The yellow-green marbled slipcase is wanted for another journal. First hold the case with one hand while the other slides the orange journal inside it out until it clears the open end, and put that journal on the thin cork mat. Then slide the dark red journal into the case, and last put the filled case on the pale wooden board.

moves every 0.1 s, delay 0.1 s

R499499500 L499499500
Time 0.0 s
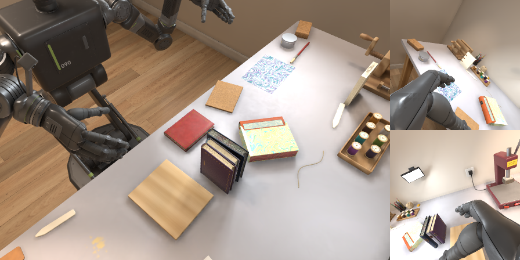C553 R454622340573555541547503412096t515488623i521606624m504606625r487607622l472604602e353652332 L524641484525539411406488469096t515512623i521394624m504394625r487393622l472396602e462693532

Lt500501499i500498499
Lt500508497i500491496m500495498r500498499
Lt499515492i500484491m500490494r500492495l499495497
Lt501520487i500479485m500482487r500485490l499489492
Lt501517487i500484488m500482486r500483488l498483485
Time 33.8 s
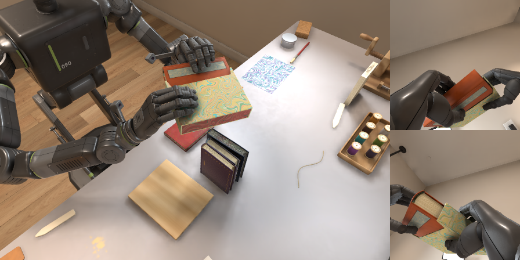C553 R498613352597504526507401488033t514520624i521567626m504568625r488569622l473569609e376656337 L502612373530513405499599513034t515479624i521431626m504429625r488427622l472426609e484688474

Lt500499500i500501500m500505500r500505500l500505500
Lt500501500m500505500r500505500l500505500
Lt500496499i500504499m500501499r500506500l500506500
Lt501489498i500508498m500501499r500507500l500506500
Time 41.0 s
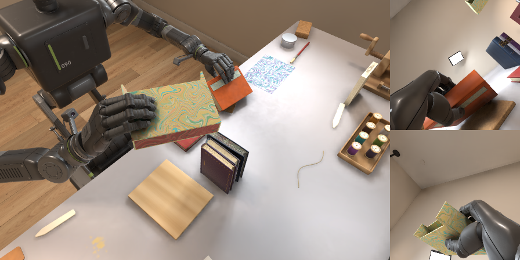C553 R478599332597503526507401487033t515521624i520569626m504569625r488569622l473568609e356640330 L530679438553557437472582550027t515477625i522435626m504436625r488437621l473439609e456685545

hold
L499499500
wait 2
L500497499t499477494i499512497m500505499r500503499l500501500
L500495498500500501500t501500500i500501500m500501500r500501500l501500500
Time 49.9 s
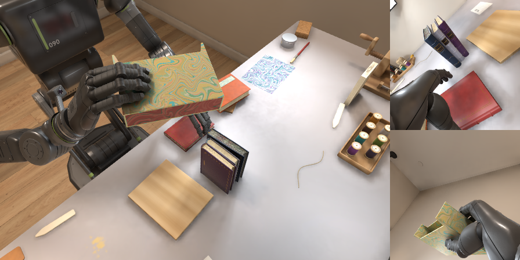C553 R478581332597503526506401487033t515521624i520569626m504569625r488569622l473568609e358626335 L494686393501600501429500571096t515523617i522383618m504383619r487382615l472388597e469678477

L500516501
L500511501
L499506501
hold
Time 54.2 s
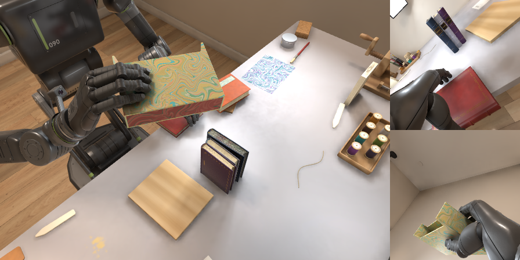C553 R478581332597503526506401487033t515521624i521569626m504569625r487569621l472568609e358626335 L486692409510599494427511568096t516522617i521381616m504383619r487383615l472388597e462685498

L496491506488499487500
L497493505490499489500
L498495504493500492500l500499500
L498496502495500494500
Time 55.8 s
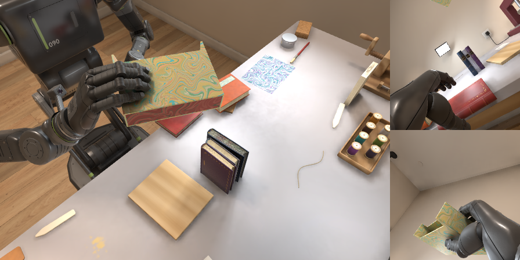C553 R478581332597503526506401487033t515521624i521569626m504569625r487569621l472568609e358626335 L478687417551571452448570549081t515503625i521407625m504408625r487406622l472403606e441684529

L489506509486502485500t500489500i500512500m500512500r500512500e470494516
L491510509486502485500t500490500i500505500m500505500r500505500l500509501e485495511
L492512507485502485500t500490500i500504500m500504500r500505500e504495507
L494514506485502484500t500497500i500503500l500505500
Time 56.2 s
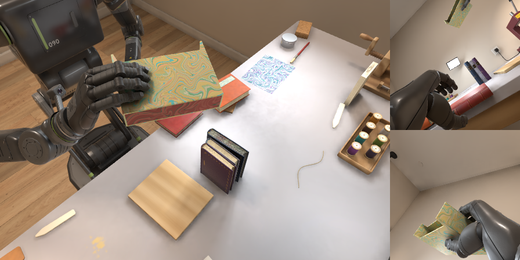C553 R477581332597503526506401487033t515521624i521569626m504569625r487569621l472568609e358626335 L475689420561549439465587535057t515491625i521420625m504419625r487418622l472416609e430682537

L496512505485502484500t501485499i500511499m500507499
L498512503486502485500t500498500i500501500m500501500
L500510500487502487500t500493499i500502500m500502500
L504508495489501490500t499504500i500495500m500498500
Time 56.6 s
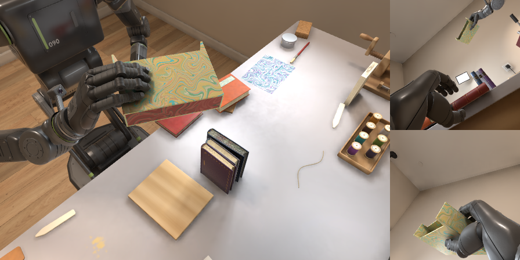C553 R478581332597503526506401487033t515521624i521569626m504569625r487569621l472568609e358626335 L473694421567520429487598515043t515482624i521425625m504423625r487421622l472419609e439682533

L508505492491501492500
L510502489494500494500
L511501489496500496500t500501500
L508500491498500498500
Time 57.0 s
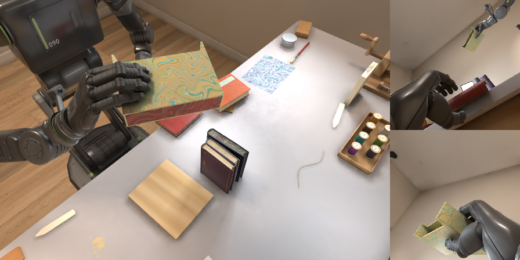C553 R478581332597503526506401487033t515521624i521569626m504569625r487569621l472568609e358626335 L476695418568507427495600505048t515485624i521422625m504422625r487421622l472419609e442685527

L506500495499500498500
L502499498499500499500
hold
hold
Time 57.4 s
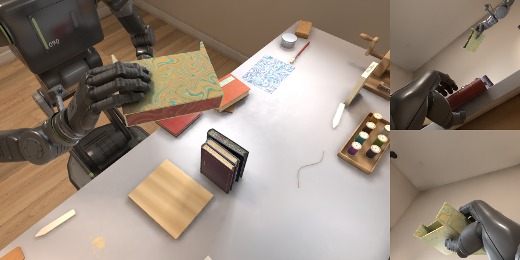C553 R478581332597503526506401487033t515521624i521569626m504569625r487569621l472568609e358626335 L478695416568504427497600503047t515484624i521422625m504422625r487421622l472419609e443686523

hold
L499499501t500495500i500505500m500505500r500505500l500506500
L498499502
L497499502t500495500m500505500r500505500l500505500
L497499503t500496500i500504500m500505500r500505500l500505500
L497499502t500496500i500504500m500504500r500505500l500505500
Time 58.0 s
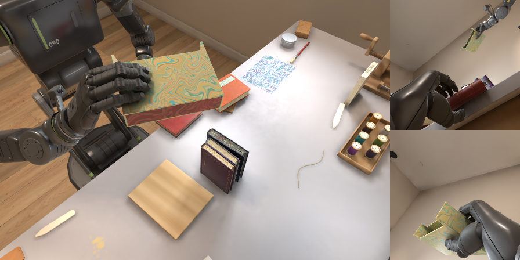C553 R478581332597503526506401487033t515521624i521569626m504569625r487569621l472568609e358626335 L478695416568505427497600503038t515480624i521426625m504427625r487426622l472425609e443686523

Lt500496500i500504500m500504500r500505500l500505500
Lt500496500i500504500m500504500r500505500l500505500
Lt500496500i500504500m500504500r500505500l500505500
Lt500495500i500504500m500504500r500505500l500505500
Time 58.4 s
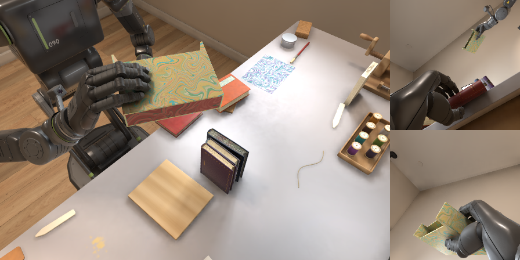C553 R478581332597503526506401487033t515521624i521569626m504569625r487569621l472568609e358626335 L477695416568504427497600503029t515475624i521431625m504432625r487432622l472431609e443686524

L500499501t500495500i500504500m500504500r500505500l500505500
Lt500495500i500504500m500505500r500503500l500505500
L500500501501500500500t500495500i500504500m500499500r500500499l500505500
Lt500495500i500502500l500505500
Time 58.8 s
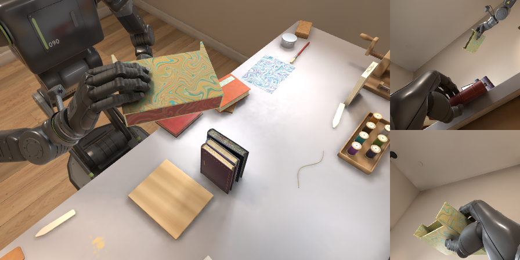C553 R478581332597503526506401487033t515521624i521569626m504569625r487569621l472568609e358626335 L477695416568504427497600503019t515470625i521436625m504436625r487437622l472437609e443686524

Lt501487496i500507498m500505498r500503499l500501500
Lt503473489i500515495m500510497r501504499
Lt505463480i499522491m500513495r501506498l501500500
Lt504464481r501506498l501502499
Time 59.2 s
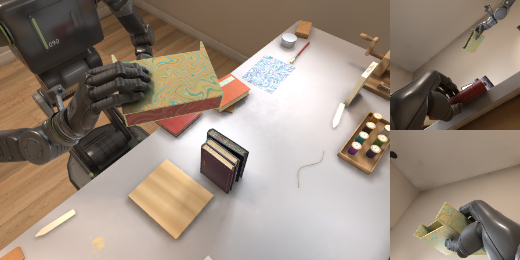C553 R478581332597503526506401487033t515521624i521569626m504569625r487569621l472568609e358626335 L477695417568505427497600504014t516466624i521437625m504436625r488436621l472440609e443686524

Rm501491497r501497500 L500498500t504464481i499523491m501513495l500503499
L500495501
L500490501
Rr501495499 L500484501
R499501501 L499477499499501501500
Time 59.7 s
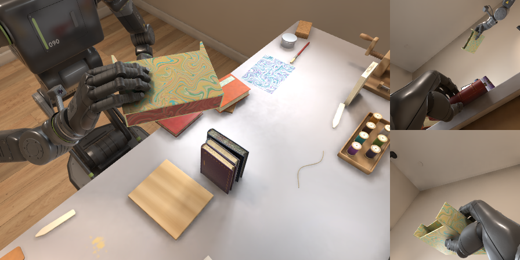C553 R478581332597503526506401487033t515521624i521569626m504569625r488569622l473568609e358626335 L477693416568505427497600504013t516466624i521437625m504437625r488438621l472442609e443685525

R498504501 L498470497499502501500e501496508
R497511500500500501500 L498462493499505501500e503496508
R496517500500500502500 L497457489500507501500
R495525499500500502500 L496452485500510502500
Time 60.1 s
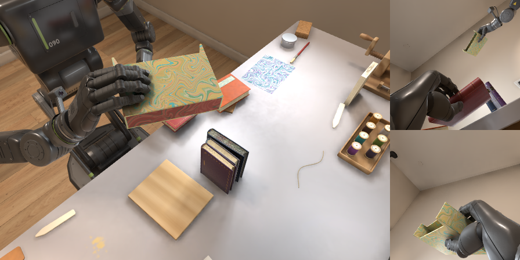C553 R477583332597503525507401487033t515521624i521569626m504569625r488569622l473568609e357627335 L476683415566506425495600504013t518465624i521436626m504437625r488439621l473442608e444684528

R495528499501500502500 L496449483500512502500t501465482i499525490r500503499
R494531498501500503500 L496448482500513503500
R494531499500499503500 L496448481500512503500
R494530500500499503500 L495448481499512503500e507504486
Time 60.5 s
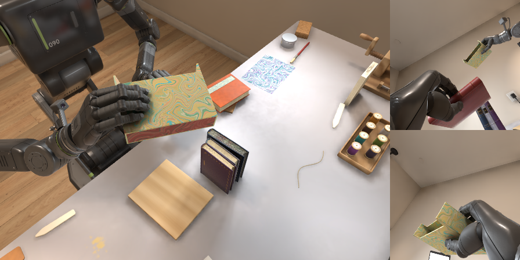C553 R475595332597506525510402485033t515521624i521569626m504569625r488569622l473568609e354631335 L474664408553509416493600506013t517465624i518436626m504438625r488440621l472443608e449682528

R494529500500499503500 L495449480499513503500
R494527499500500503500 L495452480500513503500t500466482i503526489r500501500
R495526499500500503500 L496453480500513503500e508508471
R495524500 L495454480499513503500e532496472
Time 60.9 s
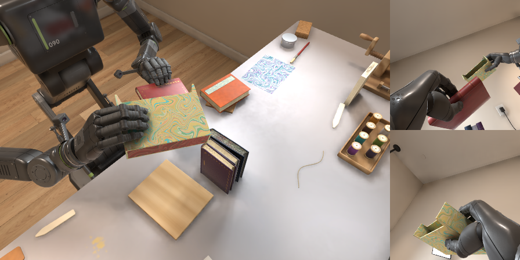C553 R473608331596511526515402485033t515521624i521569626m504569625r488569622l473568609e349636336 L471643398535512407489599509013t517466624i527438626m505438625r488438621l472442608e451685518

R495523500501499502500 L495454479499514503500t501462481i490517492r500506498l501501500e557481475
R496523500501499502500 L496456478500514504500i490514494m500510496
R497522499500500502500 L497458478501513504500t504460481i492516493r501506498l502501500
R496519500500500502500 L498463478501512503500i497520491
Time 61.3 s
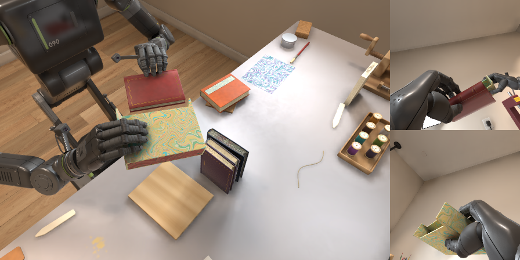C553 R471617331595513527517403484033t515521624i521569626m504569625r488569622l473568609e348638337 L469627391519513403486599510014t514468624i523439625m504438625r487438622l473442609e469679510

R496514500 L499471477500510503500
R497510501500500501500 L501482478500507502500t504463481i498522490m500512494l499500500
L503492479
L504499483
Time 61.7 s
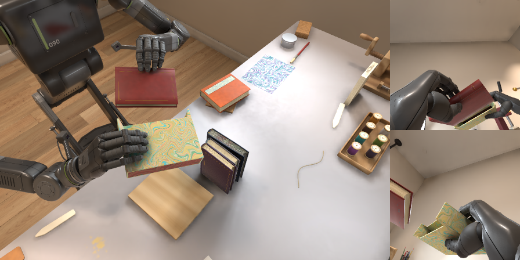C553 R470624330595515527520403484033t515521624i521569626m504569625r488569622l473568609e346640337 L468616380504515401484598514013t514466624i519437625m504438625r488439621l473442609e484668497

L503501489t505464482i502524490m501511495r500502500
Rt500541484l501495499 L502500495499500500500
L501499499
R499499501
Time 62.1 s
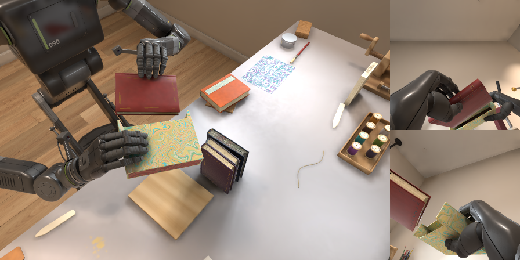C553 R470624330595515527520403484033t515521624i521569626m504569625r488569622l473568609e346640337 L469617376504515401484598514013t515467624i524438625m504438625r488439622l473442609e483669494

R499499501 Lt504463481i495522490r500505498l500501500
hold
hold
hold
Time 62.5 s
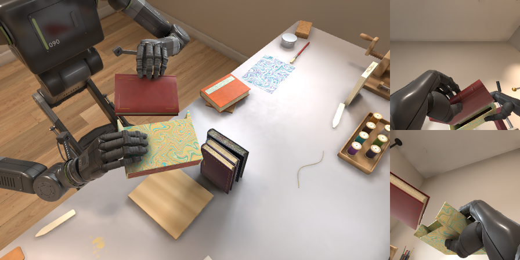C553 R470624330595515527520403484033t515521624i521569626m504569625r488569622l473568609e346640337 L469617375504515401484598514013t515467624i525438625m504438625r487439622l473443609e483670493

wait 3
L499498501499499501500
L500497501498498501500t505463481i495523489l501500500
L501498498497498501500
L503500494498498501500
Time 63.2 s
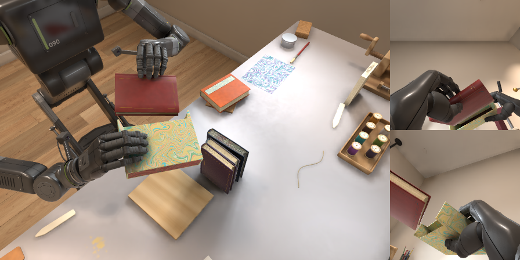C553 R470624330595515527520403484033t515521624i521569626m504569625r488569622l473568609e346640337 L469616375505514401483598513013t515467624i522438625m504438625r487439622l473443609e482670493

L504502491t505464482i503524490r500501500l499500500e498502491
L505501492500499500500e501499493
L506501494500499500500
L506501495500498499500t502464482i497525489m501511495r500502500
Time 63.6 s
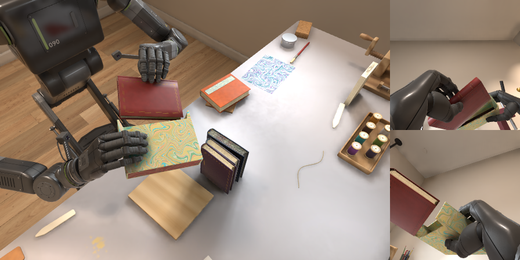C553 R470624330595515527520403484033t515521624i521569626m504569625r488569622l473568609e346640337 L471617372507513401482598511013t517466624i523437626m504439625r487440621l473443609e480672490

L503501494500497499500
L500500492500496499500r501504499
L498500490501495499500
L498500489501495499500
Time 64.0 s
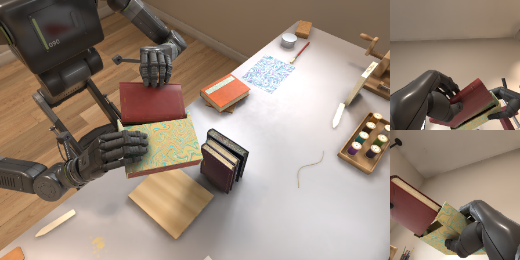C553 R470624330595515527520403484033t515521624i521569626m504569625r488569622l473568609e346640337 L472618369510513401482598511013t516466624i524437625m504438625r487439622l473443609e479673487

Rt501541484m501492498r500495499 L498501488501495499500
L498501486500496499500
L500501484500496499500
L501503482
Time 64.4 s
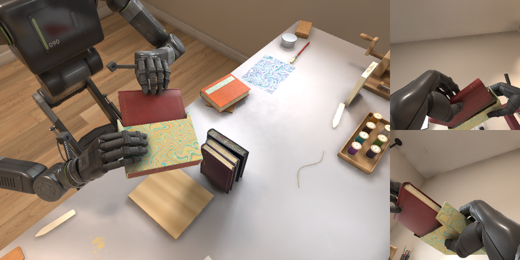C553 R470624330595515527520403484033t516521624i521569626m505569625r488569622l473568609e346640337 L472619363518515403483598512013t516466624i524437625m504438625r488439622l473443609e476673479

L503504481e495500482
L504505479500499500500e495499482
L506504478e493500481
L506504479i496526488r500505498e489502480
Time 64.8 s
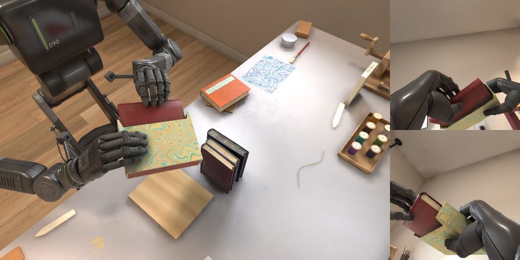C553 R470624330595515527520403484033t516521624i521569626m505569625r488569622l473568609e346640337 L473621355520515403483598512013t516466624i524437625m504438625r488439622l473443609e475673473

L505503483e490502484
L503502488e492502488
Le496501494
Li498525489r501504499
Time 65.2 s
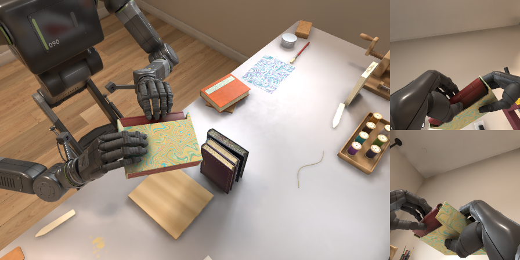C553 R470624330595515527520403484033t516521624i521569626m505569625r488569622l473568609e346640337 L474623347520515403483598512013t516466624i522437625m504439625r487440622l473443609e471674467

L500498502
Li496526488
Li491524487r500506498l501500500
L500497502t502479493i496513495m500505498r500503499
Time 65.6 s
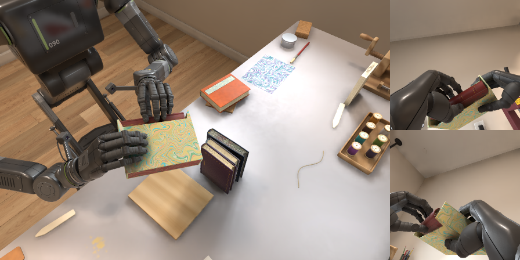C553 R470624330595515527520403484033t516521624i521569626m505569625r488569622l473568609e346640337 L475623347520515403483598512014t515468624i522439625m504439625r488439622l473443609e470674467

L501494502t502501500i508503499m500499500r500498501l499500500
L501494502t502501500i507501500r500497501l499499500
Lt501501500i504499500m500498500r500497500l499498500
L499499503501501500500t500500499i502498499m500497500r500497500l500497500
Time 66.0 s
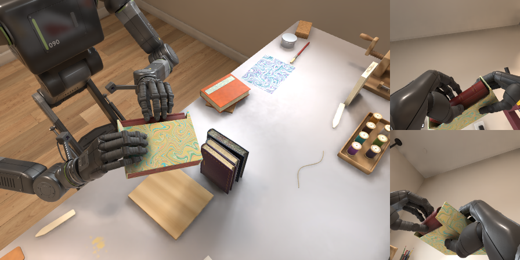C553 R470624330595515527520403484033t516521624i521569626m505569625r488569622l473568609e346640337 L475622347520515403483598512018t516472625i528439625m504439625r488438623l472442609e471673466

L499499505502501501500t500501499i501497499m500496500r500496500l500496500
L499498509504501502500t500506499i498491500m500491500r500492499l500491501
L499498512506501503500t499511499i496487501m500487500r500490499l500484501
L499496515508501504500t499512499i495488501r500490499l500485500
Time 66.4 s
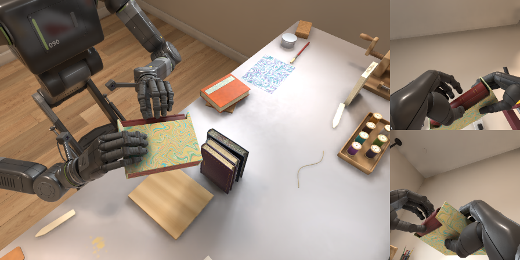C553 R470624330595515527520403484033t516521624i521569626m505569625r488569622l473568609e346640337 L475622348519518403482597515027t516476624i529435624m504433625r488433622l472437609e475671468

L499495515509501504500t500507500r500493500l500489499
L499493512508501504500t500501500i496497500
L500490508506501503500t500498501i497499500l500498500
L501488504
